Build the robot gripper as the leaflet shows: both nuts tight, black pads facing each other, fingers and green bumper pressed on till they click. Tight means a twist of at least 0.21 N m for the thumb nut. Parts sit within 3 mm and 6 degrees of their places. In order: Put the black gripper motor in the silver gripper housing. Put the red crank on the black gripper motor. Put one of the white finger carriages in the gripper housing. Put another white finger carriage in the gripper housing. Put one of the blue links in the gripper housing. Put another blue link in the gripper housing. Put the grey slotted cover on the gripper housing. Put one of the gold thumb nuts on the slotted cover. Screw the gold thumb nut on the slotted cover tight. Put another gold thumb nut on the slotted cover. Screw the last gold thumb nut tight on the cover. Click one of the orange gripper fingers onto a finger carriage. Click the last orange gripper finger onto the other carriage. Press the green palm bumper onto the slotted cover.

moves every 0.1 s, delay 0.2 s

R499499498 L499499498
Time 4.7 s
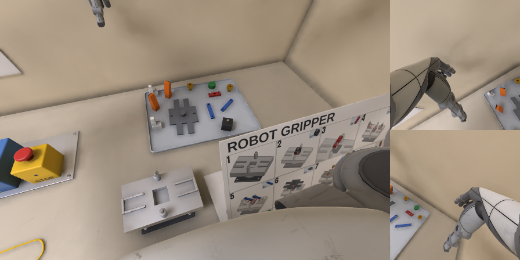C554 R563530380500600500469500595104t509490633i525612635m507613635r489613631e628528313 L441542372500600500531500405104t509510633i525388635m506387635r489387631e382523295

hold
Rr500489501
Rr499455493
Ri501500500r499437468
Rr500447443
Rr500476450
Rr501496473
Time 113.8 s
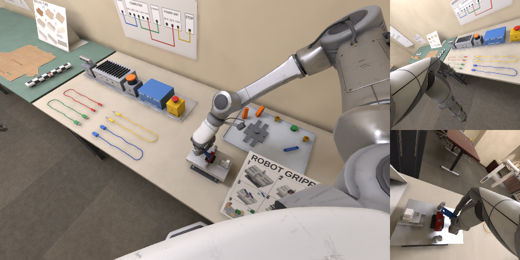C554 R508654335505600505420507440000t518540622i519564623m507548568r489547560e590548347 L372591301500600500531500405104t509510633i525388635m506387635r489387631e349572199

Rt503528485
Rt503528485
Rt503528485
R502499499t503528485
Rt503528485
Rt503528485
Rt503528485
Rt503528485
R501500499499500499500t503528485
R500501500497500495500t503528485
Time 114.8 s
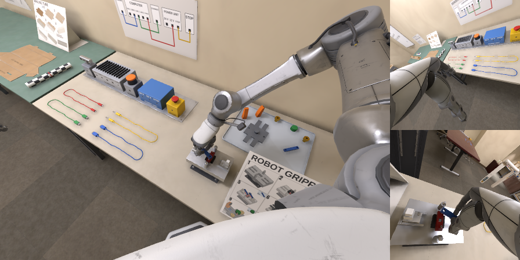C554 R509654334505600505420507440000t518540622i519564623m507548568r489547560e590548347 L372591301500600500531500405104t509510633i525388635m506387635r489387631e349572199

R498501501494500492500t503528485
R497502501495500493500t503528485
R499504501t503528485
R501505500t503528485
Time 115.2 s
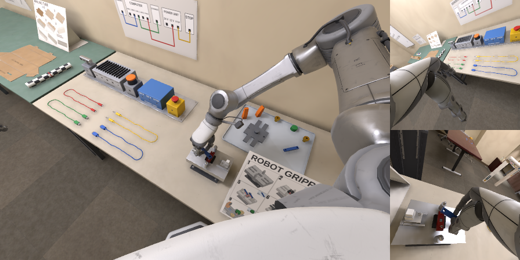C554 R508655335513599499421510439000t518540622i519564623m507548568r489547560e584548349 L372591301500600500531500405104t509510633i525388635m506387635r489387631e349572199

R502505499t503528485
R501504499t503528485
R501503499501500501500t503528485
R501502499503500502500t503528485
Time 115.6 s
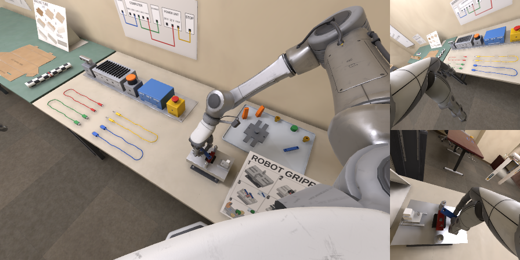C554 R508657335515599498421510439000t518540622i519564623m507548568r489547560e583550350 L372591301500600500531500405104t509510633i525388635m506387635r489387631e349572199

R502502498507499505500t503528485
R502503497509499507500t503528485
R503504497509499508500t503528485i505475485
R502504498508499507500t503528485
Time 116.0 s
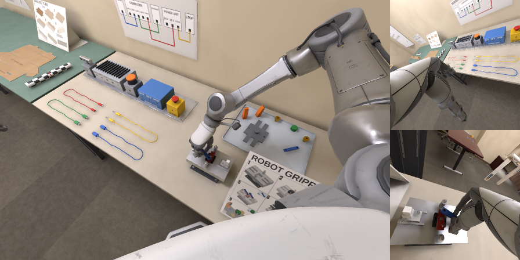C554 R508659335510599505421511439000t518540622i519564623m507548568r489547560e586550348 L372591301500600500531500405104t509510633i525388635m506387635r489387631e349572199

R501503499505500504500t503528485
R501501499t503527485
R501500499501500500500t503527485
Rt503527485
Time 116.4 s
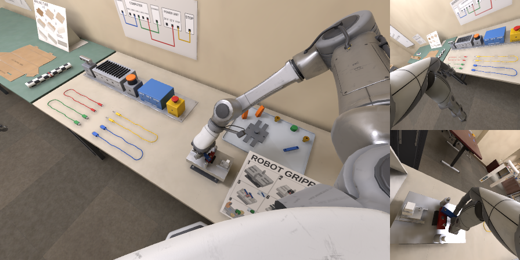C554 R508660335502599514421510440000t518540622i519564623m507548568r489547560e588551348 L372591301500600500531500405104t509510633i525388635m506387635r489387631e349572199

Rt503527485
Rt503527485
Rt503527485
Rt503527485
R501501500t503527485
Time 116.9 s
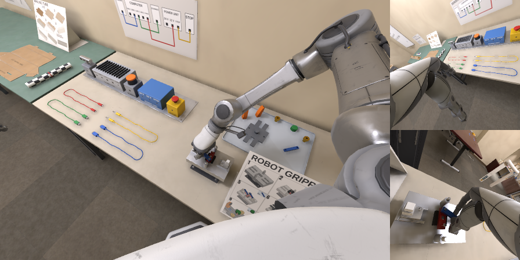C554 R508660335502599514421510440000t518540622i519564623m507548568r489547560e588550348 L372591301500600500531500405104t509510633i525388635m506387635r489387631e349572199

Rt503527485
Rt503527485
Rt503527485
Rt503527485
R501499499t503527485 Le497482494
Rt503527485
Rt503527485
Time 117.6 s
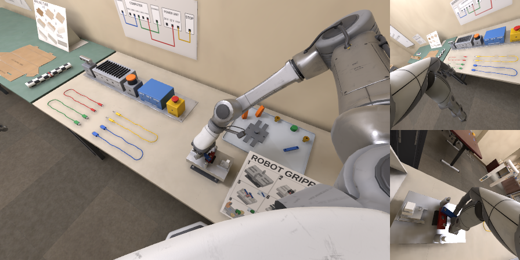C554 R508660335502599514421510440000t518540622i519564623m507548568r489547560e588550348 L372591301500600500531500405104t509510633i525388635m506387635r489387631e349570198

Rt503527485
R501500500t503527485
Rt502520490i503482490
Rt501506498i501494498
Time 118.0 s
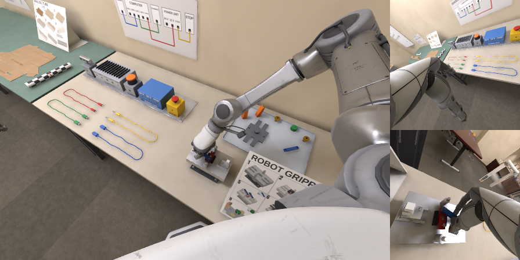C554 R508660335502599514421511440000t518540622i519564623m507548568r489547560e588550348 L372591301500600500531500405104t509510633i525388635m506387635r489387631e348568197

R501501499t500499500i499500500
Ri499501500
Rt500499500
Rt500499500i500501500
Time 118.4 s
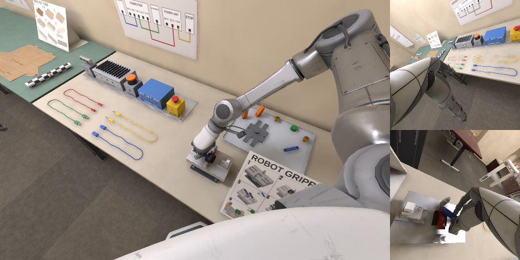C554 R508660335502599514421511440002t518539622i519565624m507548568r489547560e588550348 L372591301500600500531500405104t509510633i525388635m506387635r489387631e348568198

Rt499497500i499503500
Rt499496500i499504500
R501499499
Rt500497500i500501500m500499505r500498504
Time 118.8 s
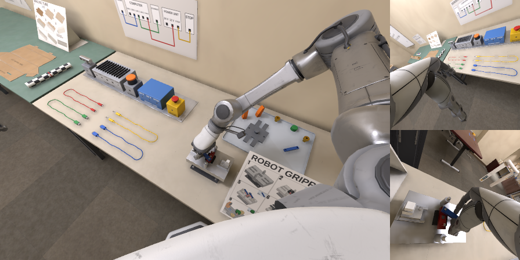C554 R508661335502599514421511440006t517536622i519569624m507548568r489547560e588550348 L372591301500600500531500405104t509510633i525388635m506387635r489387631e348568197

Ri500499500m500498508r500497507
Rm500498508r500497507
Rm499500506r500499506
Rm499501504r500500504
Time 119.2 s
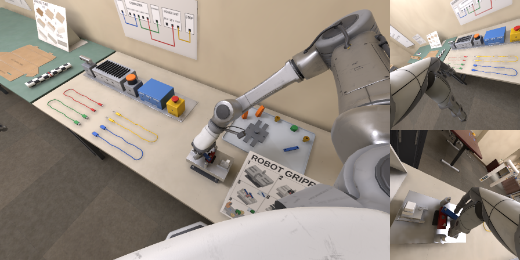C554 R508661335502599514421511440008t517533622i518569624m507546575r489544567e588550348 L372591301500600500531500405104t509510633i525388635m506387635r489387631e348568197

Rm500501503r500500503
hold
R501497499
R501490499m500500501
R504483500500499500500
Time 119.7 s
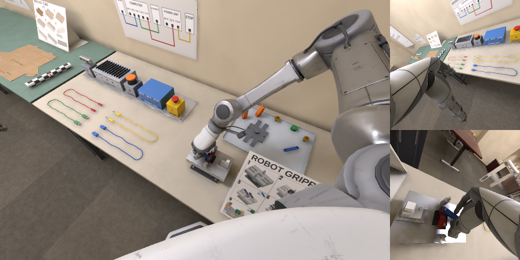C554 R508660335502599514421511440009t517533622i518569624m507547580r489543571e588550348 L372591301500600500531500405104t509510633i525388635m506387635r489387631e348568197

R512480501500498500500
R524480503499496500500t500498500i500502500
R540486506498492500500t499497500i499503500
R554494508498487500500i499502500
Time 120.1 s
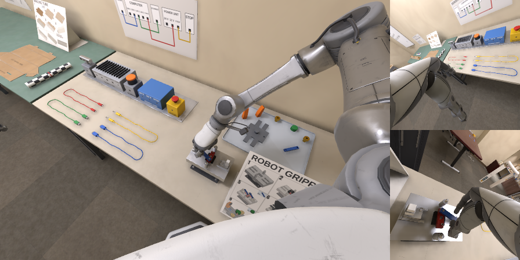C554 R512654335502599515422511438009t517533622i518569624m507547580r489543571e595545345 L372591301500600500531500405104t509510633i525388635m506387635r489387631e349568197

R564501510498483500500
R568506510497480500500
R569508510497478499500
R568510511497477499500
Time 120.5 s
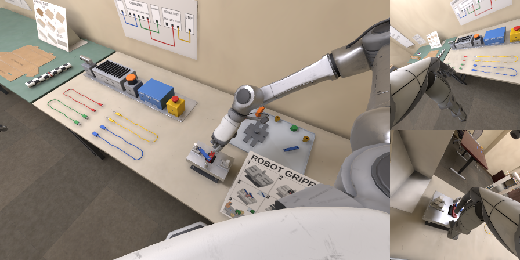C554 R534651339499599512436508424013t516530622i518571624m507547580r489543571e612546334 L372590301500600500531500405104t509510633i525388635m506387635r489387631e348568197

R568512511497476498500e509501492
R568513511497475497500e503503497
R567515511497475497500e500505500
R566518510497476497500e500508501
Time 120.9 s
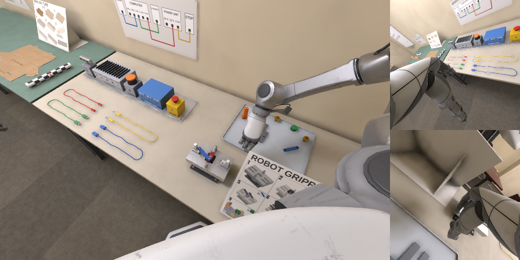C554 R562656344496600507465505406013t516530622i518571624m507547580r489543571e618546328 L372591301500600500531500405104t509510633i525388635m506387635r489387631e348568198

R566519510498477496500e498509503
R565520510499478496500e497511503
R563520509499481497500e498513502
R559520508499484497500
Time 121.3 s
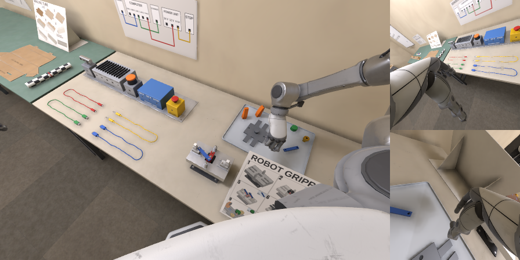C554 R590663348497600502499502400013t516530622i518571624m507547580r489543571e618549328 L372591301500600500531500405104t509510633i525388635m506387635r489387631e348568197

R549519507499488497500
R537517505500492498500
R523515503501495498500
R511511501
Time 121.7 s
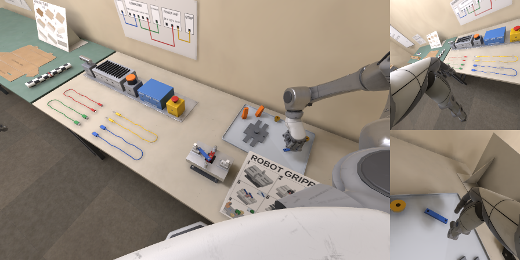C554 R612671352499600499519499402013t516530622i518571624m507547580r489543571e618556328 L372591301500600500531500405104t509510633i525388635m506387635r489387631e348568197

R503507500
R501503499
R500501499
hold
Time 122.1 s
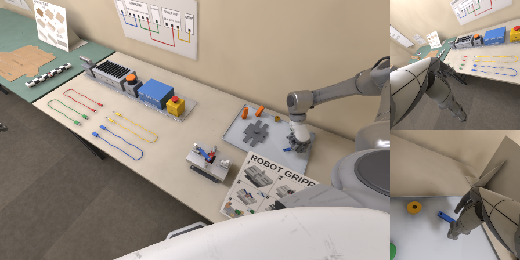C554 R617676353500600500522500402013t516530622i518571624m507547580r489543571e617558328 L372591301500600500531500405104t509510633i525388635m506387635r489387631e348568197

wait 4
R499498499
hold
hold
R500500499
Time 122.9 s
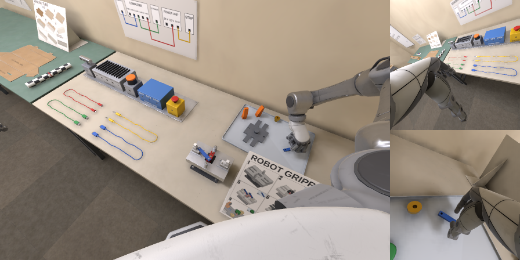C554 R616676353500600500522500402013t516530622i518571624m507547580r489543571e617558328 L372591301500600500531500405104t509510633i525388635m506387635r489387631e348568197

R500506499
R500512499
R499513499
R499510499
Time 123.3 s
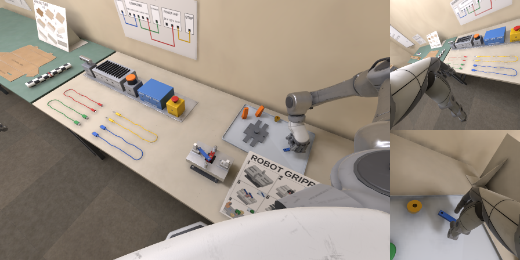C554 R617679353501600500522500402013t516530622i518571624m507547580r489543571e617561329 L372591301500600500531500405104t509510633i525388635m506387635r489387631e348568198

R500506499
R500503499
hold
hold
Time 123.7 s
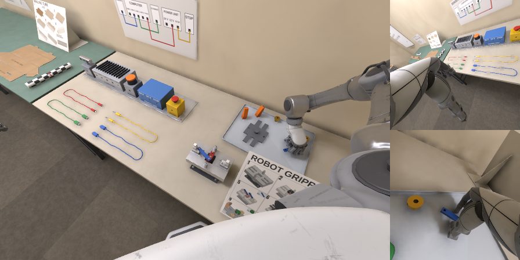C554 R616682353500600500522500402013t516530622i518571624m507547580r489543571e616563329 L372591301500600500531500405104t509510633i525388635m506387635r489387631e348568197

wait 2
Rt500502500i500498500
Rt501505500i501495500
Rt501505500
Rt501505500i501495500
Rt501505500i500495500
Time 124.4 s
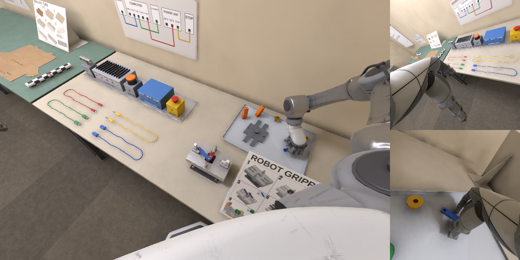C554 R616682353501600500522500402009t517533622i518569624m507547580r489543571e616563329 L372591301500600500531500405104t509510633i525388635m506387635r489387631e348568198

Rt501505500i500495500
Rt501505500i500495500
Rt500505498i501495497m500500499
Rt501515493i503484491m500500497r500500497
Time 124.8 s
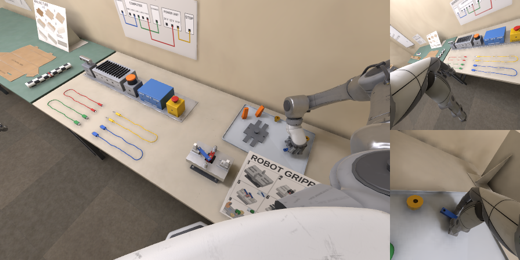C554 R616682353501600500522500402002t518538623i518565624m507547580r489543571e616563329 L372591301500600500531500405104t509510633i525388635m506387635r489387631e348568198

Rt503525487i506476484m500500496
Rt503527486i506475484r500500497
Rt503527487m500500497r500500497
Rt503527487m500500497r500500497
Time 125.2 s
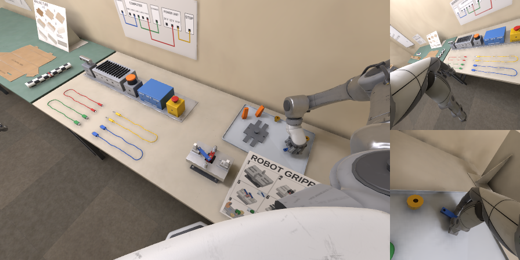C554 R616682353501600500522500402000t518539622i519564623m507547577r489543568e616563329 L372591301500600500531500405104t509510633i525388635m506387635r489387631e348568198

Rt503527487m500500497r500500497
Rt503527486m500500497r500501497
Rt503527486m500500497r500501497
Rt503527486m500500497r500501497
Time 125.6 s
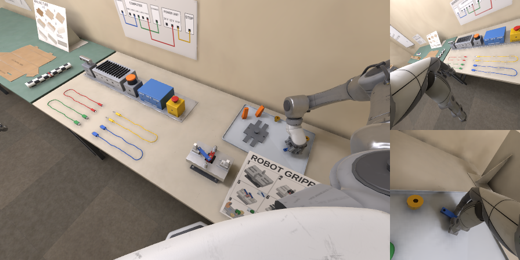C554 R616682353501600500522500402000t518539622i519564623m507547573r490543565e616563329 L372591301500600500531500405104t509510633i525388635m506387635r489387631e348568198

Rt503527486m500500497
Rt503527486m500501497r500501498
Rt503527486
Rt503527486m500501499r499502499
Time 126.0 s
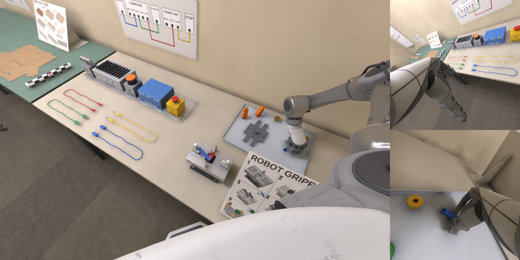C554 R616682353501600500522500402000t518539622i519564623m507547569r489545562e616563329 L372591301500600500531500405104t509510633i525388635m506387635r489387631e348568198

Rt503527486
Rt503527486
R500499499t503527486
R500494499t503527486
R498488498t503527486
R491482497500502501500t503527486
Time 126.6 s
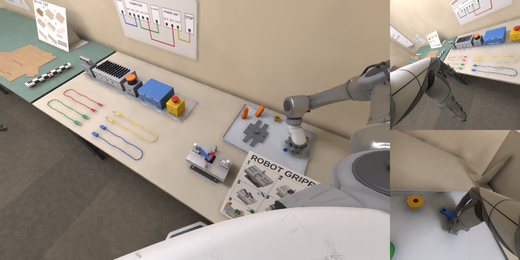C554 R616682353501600500522500402000t518539622i519564623m507548568r489547560e616563329 L372591301500600500531500405104t509510633i525388635m506387635r489387631e348568197

R483480495500504501500t503527486
R477480494500505500500t503527486
R475482494500506500500t503527486
R473483494500507500500t503527486
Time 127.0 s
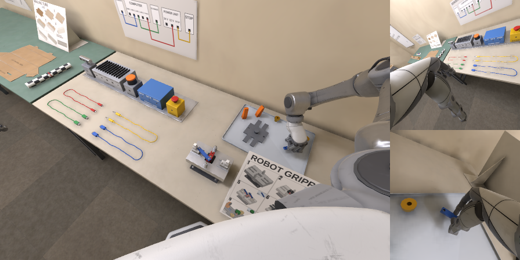C554 R611675352500600501519501402000t518539622i519564623m507548568r489547560e618556328 L372591301500600500531500405104t509510633i525388635m506387635r489387631e348568198

R473484493500508500500t503527486e499490502
R473485493500509501500t503527486e498489503
R472486492500510501500t503527486e499492502
R472485492500510501500t503527486
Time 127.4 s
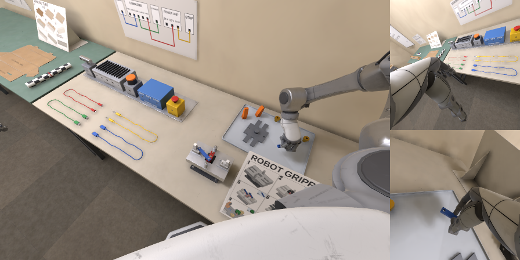C554 R600668349501600501508501400000t518539622i519564623m507548568r489547560e618551328 L372591301500600500531500405104t509510633i525388635m506387635r489387631e348568197

R472485493500510500500t503527486
R473486493500511500500t503527486
R472486493500511501500t503527486
R472486493501512501500t503527486
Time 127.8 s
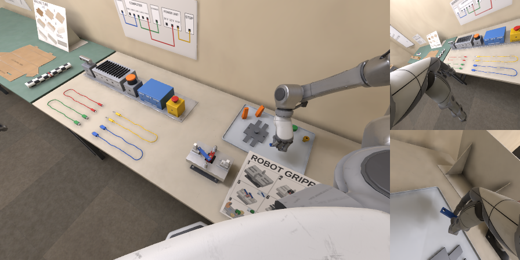C554 R588662347501600502493502400000t518539622i519564623m507548568r489547560e619547328 L372590301500600500531500405104t509510633i525388635m506387635r489387631e348568198

R472486493501512500500t503527486
R472486492500512500500t503527486
R472487492500512501500t502527486i505475485
R472488493501513501500t502527486
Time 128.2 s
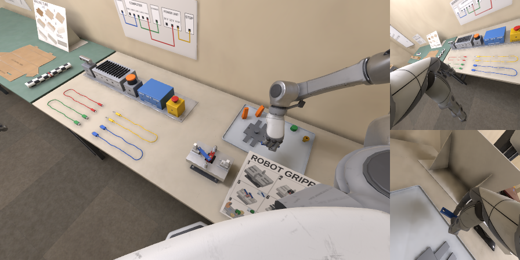C554 R576656344502600503476503403000t518539622i519564623m507548568r488547560e619545327 L372590301500600500531500405104t509510633i525388635m506387635r489387631e348568198

R471488493501513500500t502527486
R471488492500513500500t503527486e495495504
R471489492500512501500t503527486
R471490492501512501500t503527486
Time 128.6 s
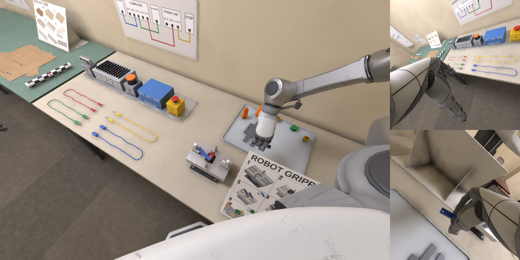C554 R564651341503600503459504409000t518540622i520563623m507548568r489547560e619542327 L372590301500600500531500405104t509510633i525388635m506387635r489387631e348568198

R471490492501512500500t503527486
R471490493501512500500t503527486
R470490493500512500500t503527486
R470491492500511501500t503527486
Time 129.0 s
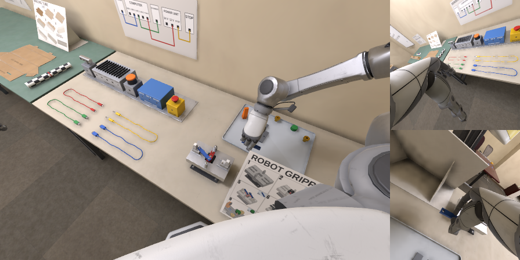C554 R552647338504600504443506418000t518540622i520563623m507548568r488547560e617540329 L372590301500600500531500405104t509510633i525388635m506387635r489387631e348567198

R471491492501511501500t503527486
R471492492501510500500t503527486
R470493492500510500500t503527486
R470495493500509500500t503527486
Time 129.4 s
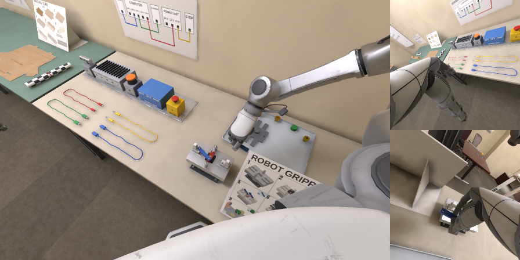C554 R539643335505600504430506429000t518540622i520563623m507548568r489547560e614540332 L372590301500600500531500405104t509510633i525388635m506387635r489387631e348567198

R471500492500508500500t503527486
R474507493501506501500t503527486
R478515494501505501500t503527486
R487519496t503527486
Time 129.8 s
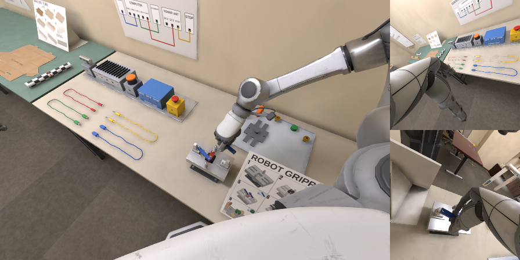C554 R526643332506600503422507438000t518540622i520563623m507548568r488547560e607541337 L372590301500600500531500405104t509510633i525388635m506387635r489387631e348567198

R495520497t503527486
R499516498t503527486
R501511499t503527486
R501506500t503527486
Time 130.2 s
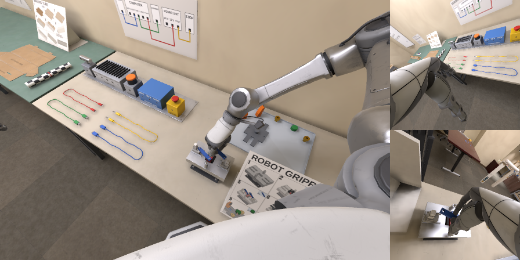C554 R521651331506600503420507441000t518540622i520563623m507548568r489547560e603546340 L372590301500600500531500405104t509510633i525388635m506387635r489387631e348567197

R501503499t503527486
Rt503527486
Rt503527486
Rt503527486
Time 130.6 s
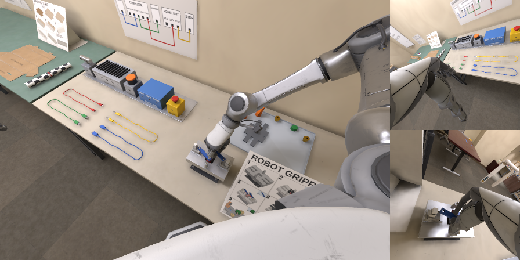C554 R521653331506600504420507441000t518540622i520563623m507548568r488547560e602548341 L372590301500600500531500405104t509510633i525388635m506387635r489387631e348567198

Rt503527486
Rt503527486
Rt503527486
Rt503527486
R501500499t503527486
Rt503527486
Rt503527486
Rt503527486
Rt503527486
R501500499501502501500t503527486
R501501498504506503500t503527486
R502503496504507503500t503527486
R502504496t503527486
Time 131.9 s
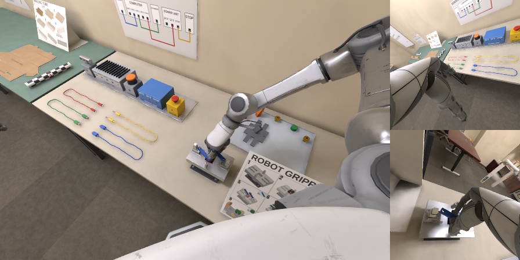C554 R522654331505600505419507442000t518540622i520563623m507548568r488547560e604548340 L372590301500600500531500405104t509510633i525388635m506387635r489387631e348567197

R502505498501501501500t503527486
R501505499t504527486
R501505500t504527486
R500503499t504527486
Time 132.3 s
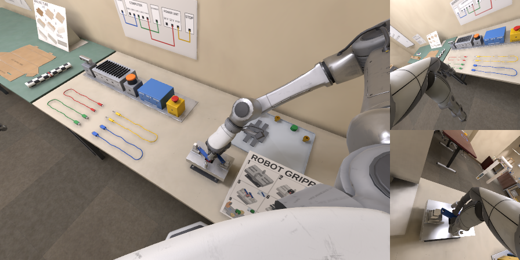C554 R522656330503600508416507447000t518540622i520564623m507548568r488547560e605549339 L372590301500600500531500405104t509510633i525388635m506387635r489387631e348567198

R500502499t504527486
R500502499498500498500t504527486
R500503500496500497500t504527485
R500504500496500497500t504527485
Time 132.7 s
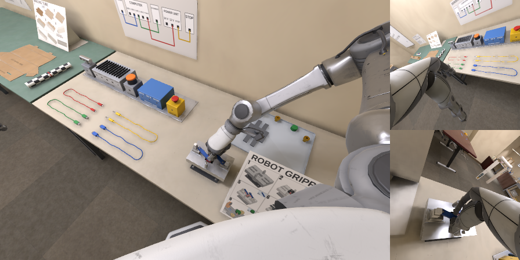C554 R522658330503600507416507447000t518540622i520564624m507548568r488547560e604550340 L372590301500600500531500405104t509510633i525388635m506387635r489387631e348567198

R500505500497500498500t504527485
R501504500498500499500t504527485
Rt504527485
Rt504527485
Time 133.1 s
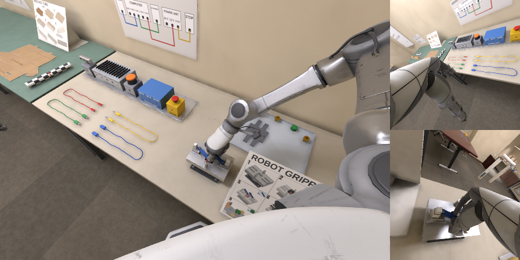C554 R522659330507600502416507447000t518540622i520564624m507548568r488547560e602552341 L372590301500600500531500405104t509510633i525388635m506387635r489387631e348567197

Rt504527486
Rt504527486
Rt502514494i502486493
Rt500500499i500499500
Rt500499500i500501500
Rt500499500
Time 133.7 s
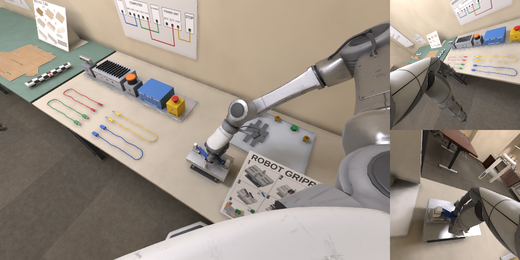C554 R522660330507600501416507447000t518540622i520564624m507548568r488547560e602552341 L372590301500600500531500405104t509510633i525388635m506387635r489387631e348567198

Rt500499501i500501500
Rt500498500i500501500
Rt499495500i499504500
hold
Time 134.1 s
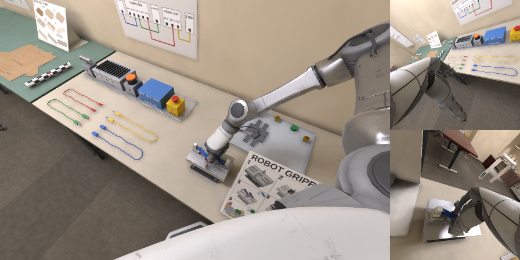C554 R522660330507600502416507447003t518538622i520566624m507548568r488547560e602552341 L372590301500600500531500405104t509510633i525388635m506387635r489387631e348567198

Ri500504499
Rt500499500
Rt500501500
Rt500499500i500499500m500499504r500499503
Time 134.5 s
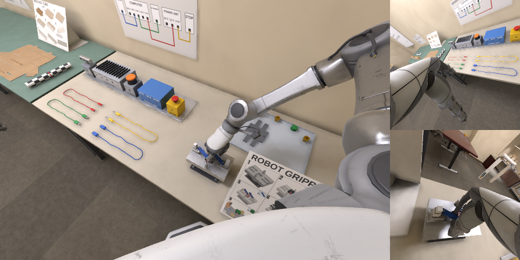C554 R522660330507600502416507447009t517534622i519570623m507548568r488547560e602552341 L372590301500600500531500405104t509510633i525388635m506387635r489387631e348567198

Ri499498501m500498507r501497506
Rt500499500m500499507r501498507
Rm500500505r500499505
hold
